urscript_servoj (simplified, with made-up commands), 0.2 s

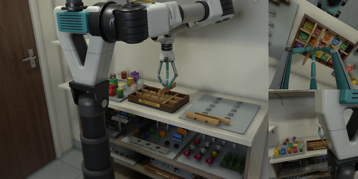R joints 96 30 -114 110 87 -69 -5, 531 -71 101, 0 0 -100, 11 99 0, 1, tips 0 -11 198, 4 3 197, -4 3 197. Torso joints 496. Base. Camera -679 -682 604, 77 53 -36, 55 -83 -4
servoj([1.6713, 0.5292, -1.9954, 1.9172, 1.5184, -1.1961, -0.0796])
rq_move(253)
set_thumb([0.000, -0.011, 0.198])
set_index([0.004, 0.003, 0.197])
set_middle([-0.004, 0.003, 0.197])
set_torso([0.496])
set_base([0.000, 0.000, 0.0000])

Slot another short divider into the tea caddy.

servoj([1.6567, 0.4777, -2.0062, 1.9151, 1.5027, -1.1762, -0.0477])
rq_move(176)
set_thumb([0.000, 0.028, 0.179])
set_index([-0.026, -0.029, 0.174])
set_middle([0.024, -0.024, 0.177])
